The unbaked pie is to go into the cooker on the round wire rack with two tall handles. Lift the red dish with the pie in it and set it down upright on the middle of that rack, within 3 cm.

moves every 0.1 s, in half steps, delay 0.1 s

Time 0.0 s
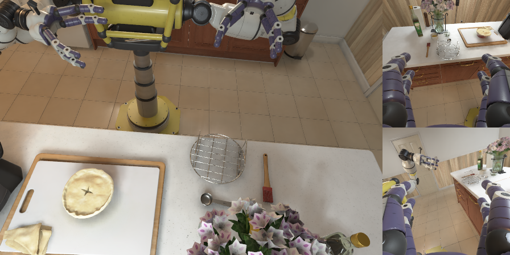C555 R410649462598507479478523405201t529383735i529616735m471616735r471384735e243717513 L567639453483550415402500520201t529617735i529383734m471383734r471617734e655685555

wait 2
Le499506487
hold
Le498510482
Le497508480
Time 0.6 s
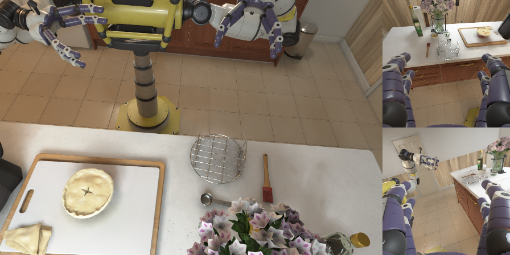C555 R410649462598507479478524405201t529383735i529616735m471616735r471384735e243717513 L568639452483550415402500520201t529617735i529383734m471383734r471617734e654686552

Le496508477
Le496506477
Le496510475
Le495512473
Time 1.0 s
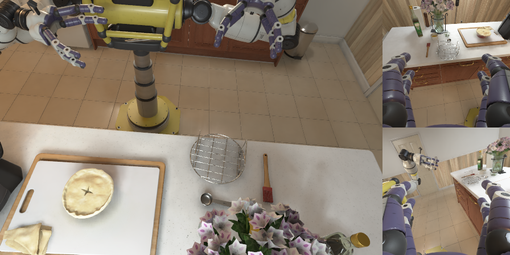C555 R410649462598507479478523405201t529383735i529616735m471616735r471384735e243717513 L567639453483550415402500520201t529617735i529383734m471383734r471617734e653689546

Le494506475
Le494506475
Le493512468
Le491508467
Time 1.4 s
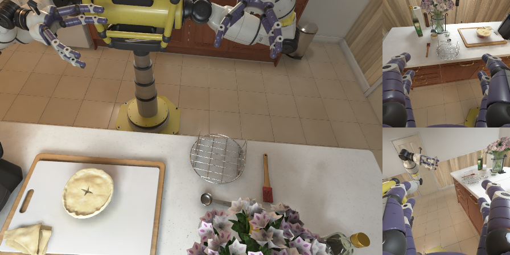C555 R410649462598507479478523405201t529383735i529616735m471616735r471384735e243717513 L567639453483549415402500520201t529617735i529383734m471383734r471617734e652691540

Le492512465
Le490508464
Le488508462
Le487510459
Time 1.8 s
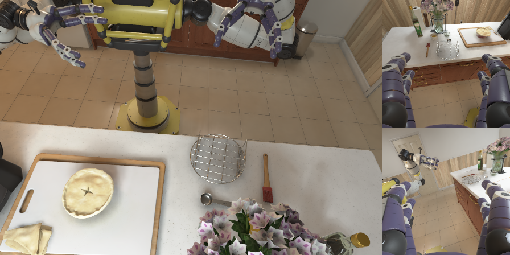C555 R410649462598507479478523405201t529383735i529616735m471616735r471384735e243717513 L567639453483549415402500520201t529617735i529383734m471383734r471617734e649694531

L492500493t500489500i500511500m500511500r500489500
L474502478503498499500t500488500i500512500m500512500r500488500
L461502467t500494501i500502501m500502501r500498501e512448515
L459500466502500501500t500494502i500511503m500511503r500489503e503454499
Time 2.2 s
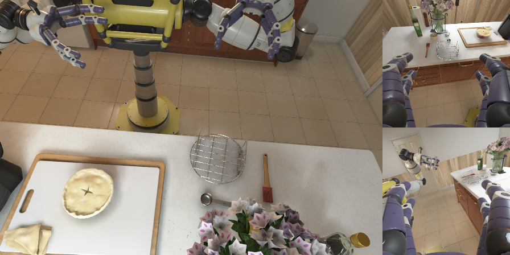C555 R411649462598507479478523405201t529383735i529616735m471616735r471384735e243717513 L564640449484551415402500518186t529606735i529394735m471394735r471606735e650687531

L460498468502502501500t500501500i500503500m500503500r500497500e503462492
L460498470499502502500t500500499i500501499m500501499r500499499e496468482
L455498466499502502500i500496499m500496499r500504499e484482450
L449502458501502503500t500490501i500513502m500513502r500487502e470490419
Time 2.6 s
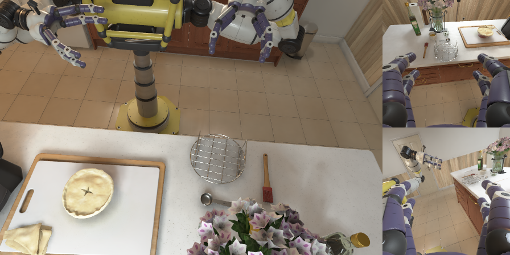C555 R411649462598507479478523405201t529383735i529616735m471616735r471384735e243717513 L556640443486553416401500516185t529606735i529395736m471395736r471605736e649679524

L448502455502500501500t500498499i500501499m500501499r500499499e465488410
L448500457502500501500t500493501i500508501m500508501r500492501e460488413
L434500448504498501500t500505499i500493498m500493498r500508498e441484389
L420502434506496500500
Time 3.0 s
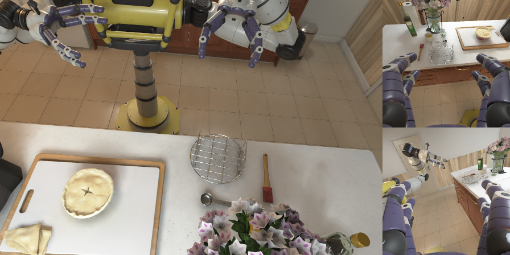C555 R411649462598507479478523405201t529383735i529616735m471616735r471384735e243717513 L544640433486555418401499516173t529600735i529401736m471401736r471599736e638675502

L409502428507496498500t500504499e429456393
L407502429507496498500i500497499m500497499r500502499e445436429
L412502432506496500500e458416459
L412502432508498501500e462416469
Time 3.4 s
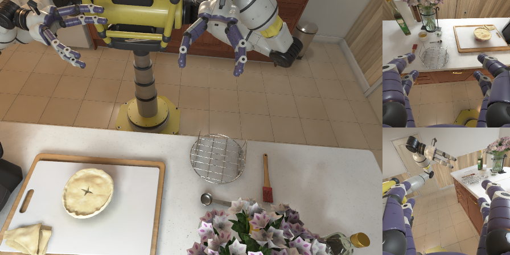C555 R411649462598507479478523405201t529383735i529616735m471616735r471384735e243717513 L525641418491561422401500511182t529604735i529396735m471396735r471604735e623661482

L410502431508498503500e460416475
L412504432506498502500e458414480
L412504432506498502500e448426473
L414502432505500504500e438456460
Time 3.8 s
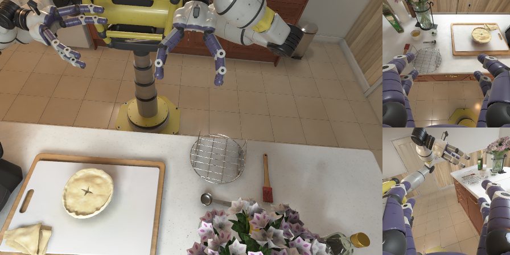C555 R411649462598507479478523405201t529383735i529616735m471616735r471384735e243717513 L506642403496568427400501506183t529604735i529396735m471396735r471604735e610641474

L414506428507498505500e433452463
L414508428508498503500e426456462
L413506430506498502500e418474455
L412510427505498504500e411486452
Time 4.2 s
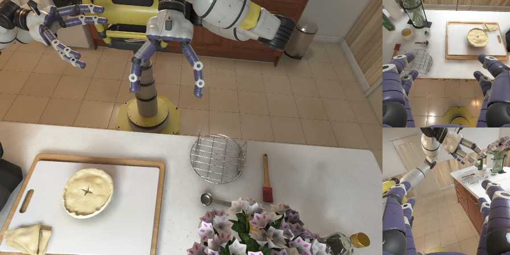C555 R411649462598507479478523405201t529383735i529616735m471616735r471384735e243717513 L487644388499574433400500502183t529604735i529396735m471396735r471604735e591631464

L412512425505496504500e408494454
L414510428504496501500e406494459
L414512428502498501500
L412516425501498503500
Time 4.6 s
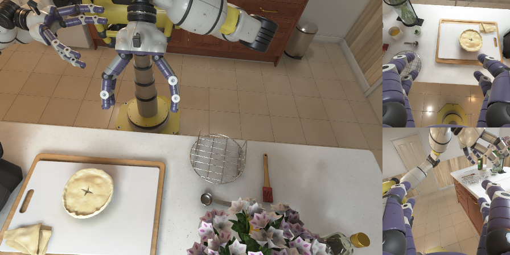C555 R411649462598507479478523405201t529383735i529616735m471616735r471384735e243717513 L468647373501579439400500498183t529604735i529396735m471396735r471604735e567628454

L417518425501496503500
L419520425501496503500
L419524424499498502500
L421530420497498501500
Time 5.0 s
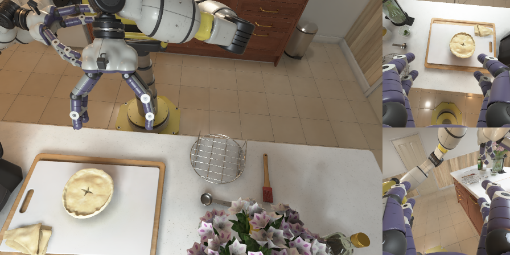C555 R411649462598507479478523405201t529383735i529616735m471616735r471384735e243717513 L450651357503583444400500495183t529604735i529396735m471396735r471604735e543628448

L425536419497498501500
L432542419
L448548426
L463552433
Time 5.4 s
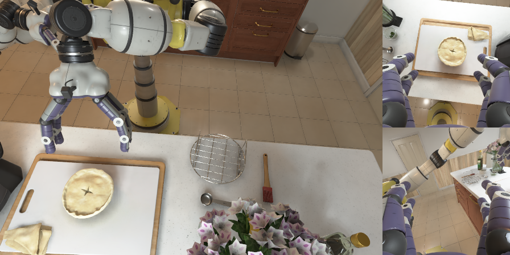C555 R410649462598507479478523405201t529383735i529616735m471616735r471384735e243717513 L434659341504585447400501493183t529604735i529396735m471396735r471604735e520631447

L479546447
L492536463
L501520481
L503508491
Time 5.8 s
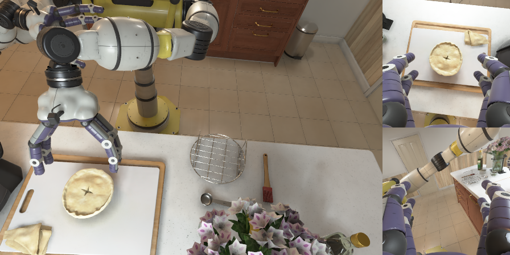C555 R410649462598507479478523405201t529383735i529616735m471616735r471384735e242717513 L430669331504584446400501493183t529604735i529396735m471396735r471604735e515635446

hold
hold
L502514490
L503528480
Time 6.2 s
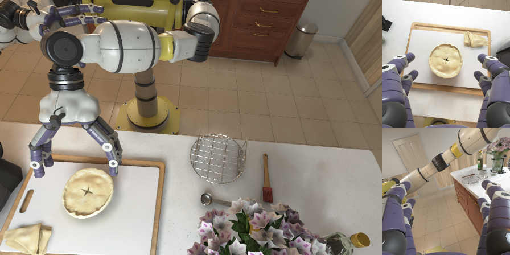C555 R410649462598507479478523405201t529383735i529616735m471616735r471384735e243717513 L430669330504583444400500494183t529604735i529396735m471396735r471604735e517636445

L505544470
L505552463
L504558461
L503560458t500493500i500506500m500506500r500494500
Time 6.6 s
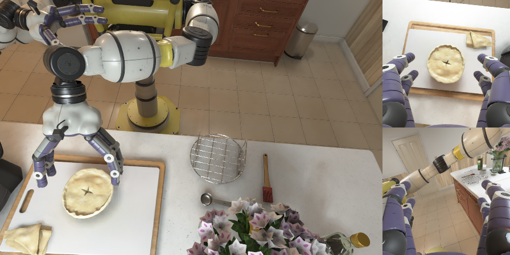C555 R410649462598507479478523405201t529383735i529616735m471616735r471384735e243717513 L431679324503583445400500494183t529604735i529396735m471396735r471604735e514642444

L503556463t500487500i500512500m500512500r500488500
L503546469i500512500m500512500r500488500
L502534477t500500501i500504501m500504501r500497501
L502522484t500493501i500514502m500514502r500486502
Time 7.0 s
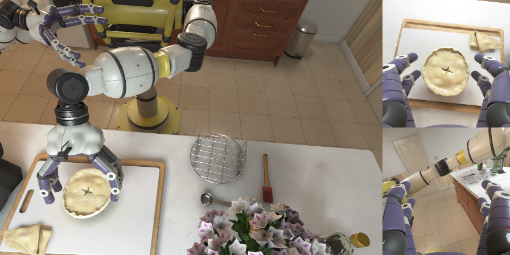C555 R410649462598507479478523405201t529383735i529616735m471616735r471384735e243717513 L432690316504583445400500494159t529592735i529407735m471407735r471593735e510647443

L502512490t500502500i500502500m500502500r500498500
Lt500499499
Lt500501500i500502500m500503500r500498500
Lt500489501i500516501m500517501r500484501
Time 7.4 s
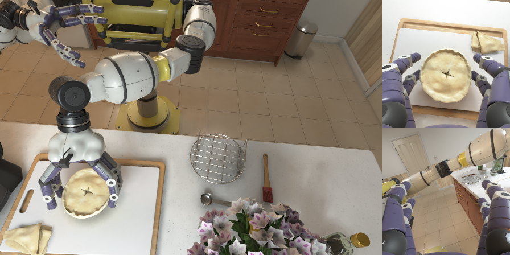C555 R410649462598507479478523405201t529383735i529616735m471616735r471384735e243717513 L432692314503583444400500494156t529593735i529411735m471410735r471590735e511648443

L500500500t500480501i500529500m500530500r500471500
Lt500475500i500536498m500539499r500461499
Lt500482500
Li500514499m500538499r500462499
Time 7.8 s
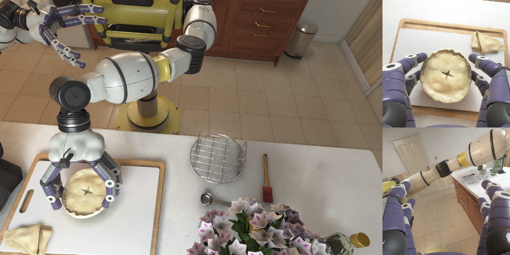C555 R410649462598507479478523405201t529383735i529616735m471616735r471384735e243717513 L432692314503583444400500494100t529569736i529444735m471415735r471585735e511648443

hold
hold
Lt500502500i500497501m500535499r500465499
Lt500506500i500491501m500528500r500472500
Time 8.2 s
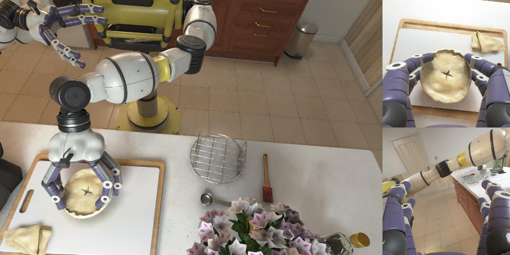C555 R410649462598507479478523405201t529383735i529616735m471616735r471384735e243717513 L432692314503583444400500494087t529564736i529451734m471415735r471585735e511648443

L499494502t500510500i500486502m500523501r500477501
L499486502t500510500i500486501m500521501r500480501
L499476502t500500499i500499500m500530500r500471500
L503464503t500491500i500512499m500537499r500463499
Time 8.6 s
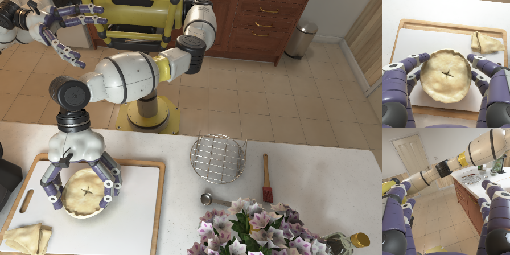C555 R410649461598507479478524405201t529383735i529616735m471616735r471384735e243717513 L432691314503583444400500494111t529574736i529438736m471414735r471586735e510648443

L506454507t500490500i500514499m500538499r500462499
L509450510i500510499
L512452513i500503500m500537499r500463499
L515454516502500501500t500503500i500496500m500532499r500468499
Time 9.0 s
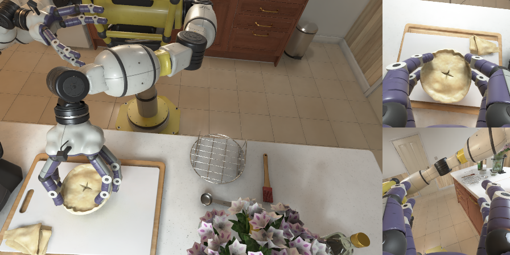C555 R410649462598507479478523405201t529383735i529616735m471616735r471384735e243717513 L433682316503582443400500494087t529564736i529451735m471415735r471585735e512643444

L515460516t500507500i500490501m500527500r500473500
L513468516t500509500i500487501m500523500r500477500
L509484510m500524500r500476500
Lt500496500i500506499m500535499r500466499
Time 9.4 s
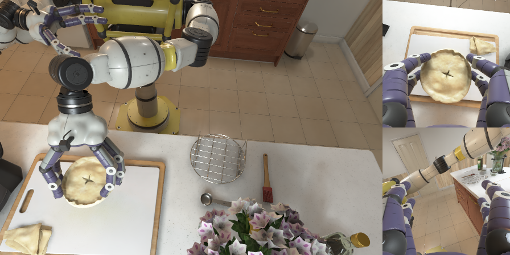C555 R410649462598507479478523405201t529383735i529616735m471616735r471384735e243717513 L436676319503582443400499494108t529573736i529439736m471414735r471585735e516640444

L499496502t500492500i500512499m500538499r500463499
Lt500492500i500512499r500462499
Li500506499
Lt500499500i500501500m500536499r500464499
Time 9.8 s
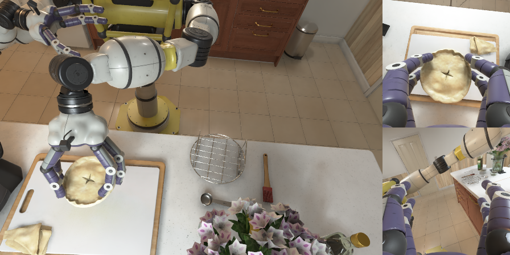C555 R410649462598507479478523405201t529383735i529616735m471616735r471384735e243717513 L436677319503583444400500494087t529565736i529451735m471415735r471585735e516640444

Lt500504500i500494501m500531500r500470500
Lt500507500i500489501m500527500r500474500
Lt500509500i500487501m500523500r500478500
Lt500504500i500494500m500526500r500474500
Lt500494500i500508499m500536499r500464499
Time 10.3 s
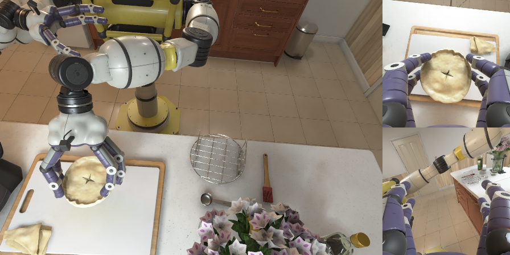C555 R410649462598507479478523405201t529383735i529616735m471616735r471384735e243717513 L436677319503583444400500494106t529572736i529440736m471414735r471585735e516640444

Lt500492500i500512499m500537499r500463499
Lt500493500m500538499r500463499
Lr500462499
Lt500501500i500498500m500534499r500466499
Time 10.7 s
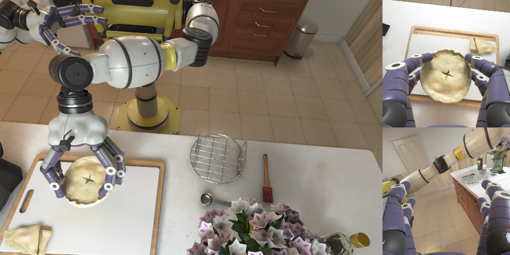C555 R410649462598507479478523405201t529383735i529616735m471616735r471384735e243717513 L436677319503583444400500494088t529565736i529451735m471415735r471585735e516640444

Lt500506500i500492501m500529500r500472500
Lt500508500i500489501m500526500r500475500
Lt500507500i500490501m500524500r500476500
Lt500498500i500503500m500533500r500468500
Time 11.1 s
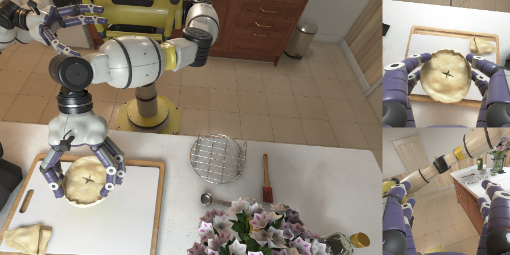C555 R410649462598507479478523405201t529383735i529616735m471616735r471384735e243717513 L436677319503583444400500494105t529572736i529441736m471415735r471585735e516640444

Lt500492500i500510499m500537499r500463499
Li500512499m500538499r500462499
Li500507499
Lt500501500i500500499m500535499r500465499
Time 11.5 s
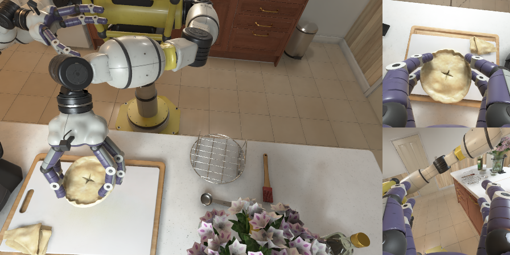C555 R410649462598507479478523405201t529383735i529616735m471616735r471384735e243717513 L436677319503583444400500494087t529564736i529451735m471415735r471585735e516640444

Lt500505500i500492501m500530500r500471500
Lt500509500i500487501m500524500r500476500
Lt500508500i500488501m500523500r500477500
Lt500500499i500500499m500531500r500470500
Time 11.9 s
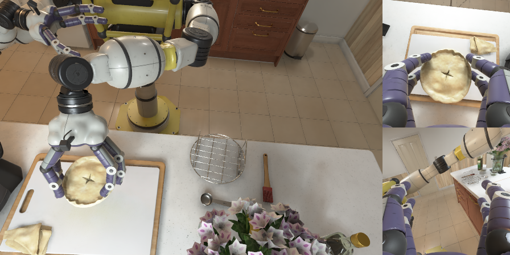C555 R410649462598507479478523405201t529383735i529616735m471616735r471384735e243717513 L436677319503583444400500494106t529572736i529441736m471414735r471585735e516640444

Lt500492500i500511499m500537499r500463499
Li500512499m500538499
Lr500463499
Lt500499500i500501500m500536499r500464499
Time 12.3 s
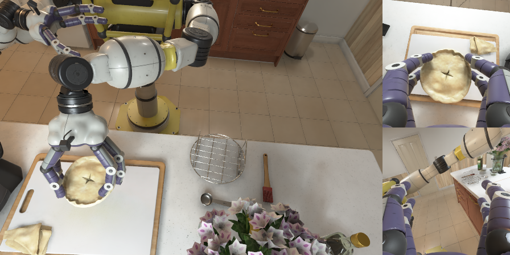C555 R410649462598507479478523405201t529383735i529616735m471616735r471384735e243717513 L436677319503583444400500494088t529565736i529451735m471415735r471585735e516640444

Lt500504500i500495501m500532500r500469500
Lt500507500i500490501m500527500r500474500
Lt500509500i500487501m500523500r500478500
Lt500504500i500494500m500526500r500474500
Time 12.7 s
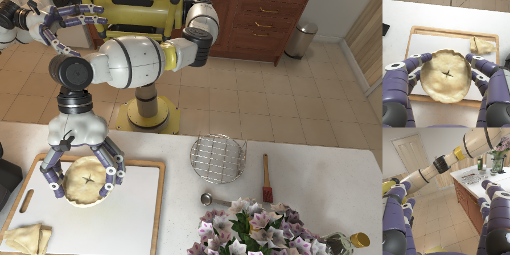C555 R410649462598507479478523405201t529383735i529616735m471616735r471384735e243717513 L436677319503583444400500494103t529571736i529442736m471415735r471585735e516640444

Lt500494500i500508499m500536499r500464499
Lt500491500i500513499m500538499r500463499
Lr500462499
L503492503t500498500i500503500m500537499r500463499
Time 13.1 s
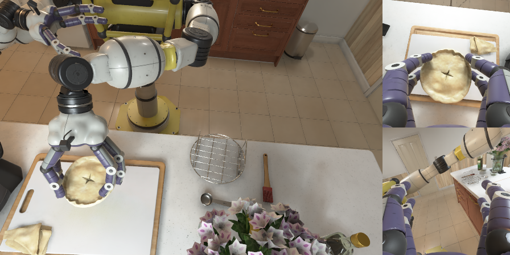C555 R410649462598507479478523405201t529383735i529616735m471616735r471384735e243717513 L436677319503583444400500494088t529565736i529451735m471415735r471585735e516640444

L516486508500498500500t500503500i500496500m500533499r500467499
L531480514500494500500t500507500i500490501m500527500r500473500
L546474519502492501500t500509500i500487501m500523500r500478500
L558470523504488501500t500506500i500491500m500524500r500476500
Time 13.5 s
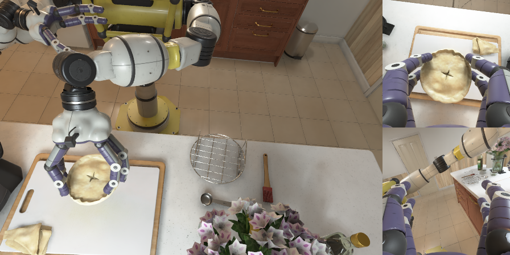C555 R410649462598507479478523405201t529383735i529616735m471616735r471384735e243717513 L442674321505582443400500490102t529571736i529443736m471415735r471585735e522639444

L573470529504484501500t500495500i500506499m500535499r500465499e554488503
L584470533504480500500t500491500i500512499m500538499r500463499e557488506
L593472536504476500500r500462499e556486505
L597472538504472500500r500463499
